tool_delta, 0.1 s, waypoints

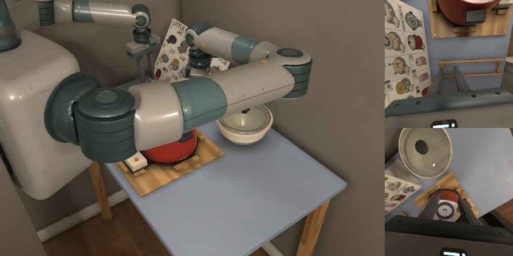R 11 757 1016, -1 100 -1, -17 -1 -99, 58. L -197 813 1297, 0 100 0, -76 0 -65, 32. Base. Camera 961, -1 64 77, 100 2 0

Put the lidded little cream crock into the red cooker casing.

R596425516503500499500 L500500500500500501500 B501500500
